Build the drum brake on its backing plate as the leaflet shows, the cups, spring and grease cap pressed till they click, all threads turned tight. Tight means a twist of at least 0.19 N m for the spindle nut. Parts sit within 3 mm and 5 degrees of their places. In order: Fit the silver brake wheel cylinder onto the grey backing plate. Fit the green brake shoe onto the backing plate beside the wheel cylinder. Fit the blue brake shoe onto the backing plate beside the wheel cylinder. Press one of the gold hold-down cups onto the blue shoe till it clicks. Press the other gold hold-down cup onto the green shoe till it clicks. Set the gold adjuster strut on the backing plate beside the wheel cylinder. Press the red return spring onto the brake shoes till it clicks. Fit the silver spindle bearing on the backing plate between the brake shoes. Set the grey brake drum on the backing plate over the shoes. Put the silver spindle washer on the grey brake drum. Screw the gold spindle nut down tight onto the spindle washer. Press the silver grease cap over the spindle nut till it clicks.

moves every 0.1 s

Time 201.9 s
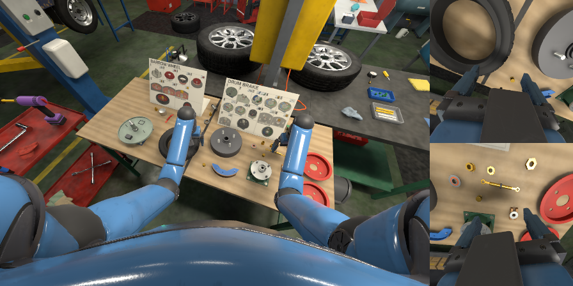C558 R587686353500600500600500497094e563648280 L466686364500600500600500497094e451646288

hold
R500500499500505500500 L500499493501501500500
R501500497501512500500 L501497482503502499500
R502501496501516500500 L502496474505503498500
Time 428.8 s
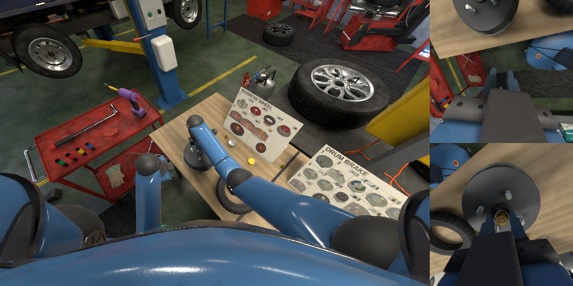C558 R475695360500600501451500587036e519635293 L444674317502597526534523409023e443655231

R500500500500448500500
R500500500500448500500
R500500500500451500500
R500500500500469500500
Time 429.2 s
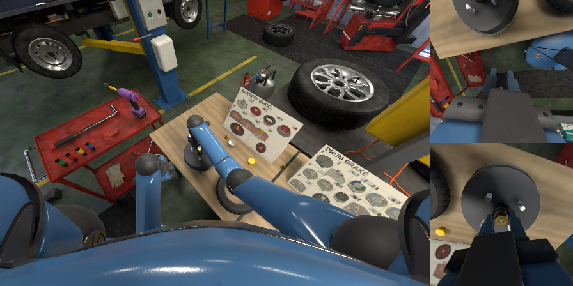C558 R475695360500600500405500532036e519635293 L444674317502597526534523409023e443655231

hold
hold
hold
R501499500500500500464
hold
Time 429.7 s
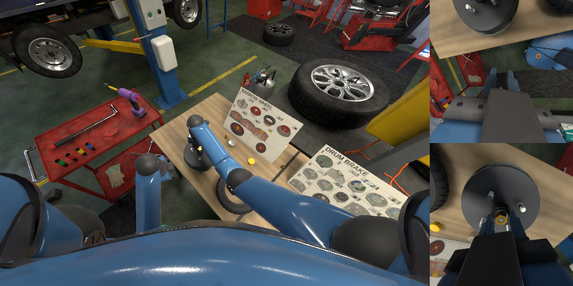C558 R475695360500600500404500528036e519635293 L444674317502597526534523409023e443655231

R500500500
hold
hold
hold
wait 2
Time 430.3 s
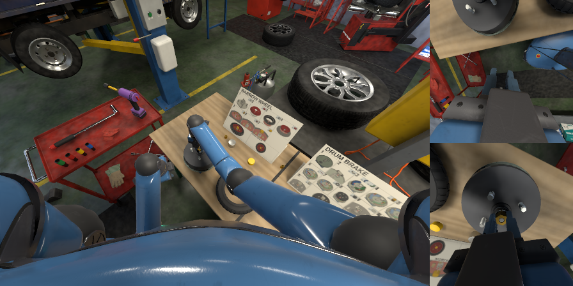C558 R475695360500600500404500528023e518635293 L444674317502597526534523409023e443655231

R499500500500522500500
R499500500501545500500
R499500499501552500500
R500500499500553500500
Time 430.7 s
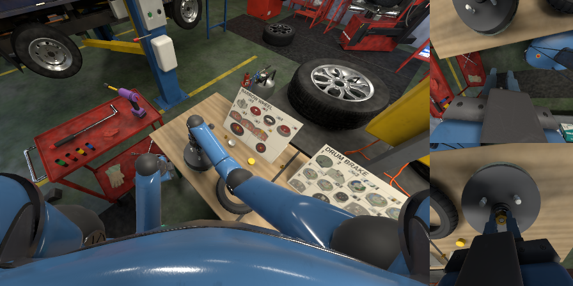C558 R475695360500600501431500573023e518635293 L444674317502597525534523409023e443655231

R500500499500553500500
R499500499500553500500
R499500499500553500500
R499500499500552500500
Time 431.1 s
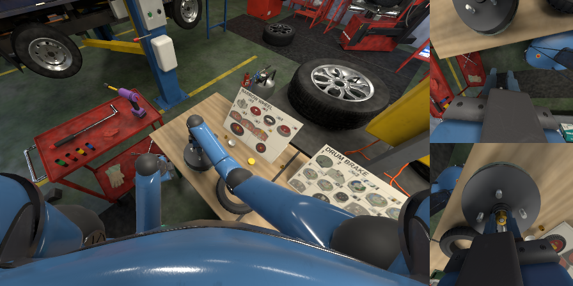C558 R475695360501600500506500600023e518635293 L444674317502597525534523409023e443655231

R499500499500552500500
R499500498500553500500
R499500498500553500500
R499500498500553500500
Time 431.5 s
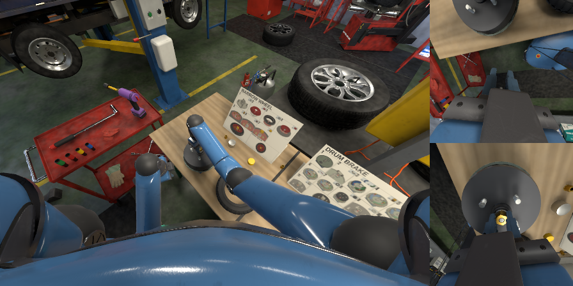C558 R475695360501600500576500565023e518635293 L444674317502597525534523409023e443655231

R499500498500553500500
R499500498500552500500
R499500498500552500500
R499500498500553500500
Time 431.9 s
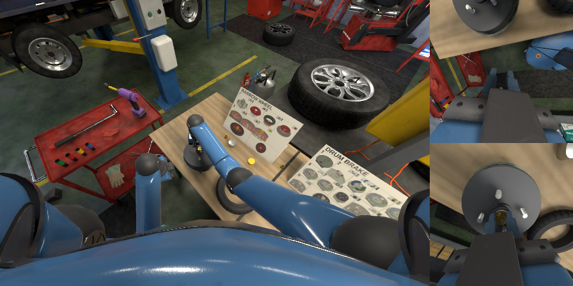C558 R475695360500600499600500491023e518635293 L444674317502597525534523409023e443655231

R498500498500553500500
R498500498500553500500
R498500498500553500500
R498500498500552500500
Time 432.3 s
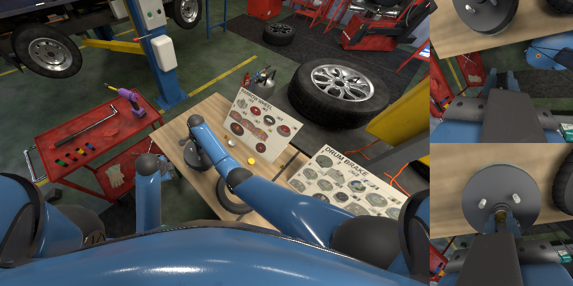C558 R475695360500600499562500421023e518635293 L444674317502597525534523409023e443655231

R498500499500552500500
R498500499500553500500
R498500499500553500500
R498500499500552500500
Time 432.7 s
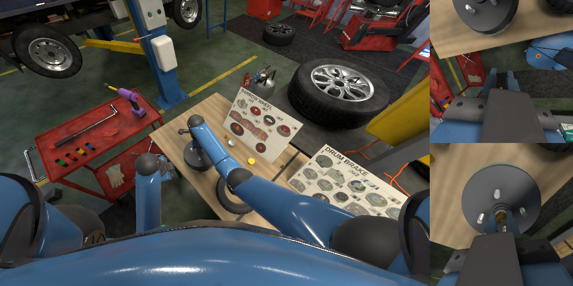C558 R475695360499600500486500401023e518635293 L444674317502597526534523409023e443655231

R498500499500552500500
R498500499500549500500
R498500499500531500500
R498500499500511500513
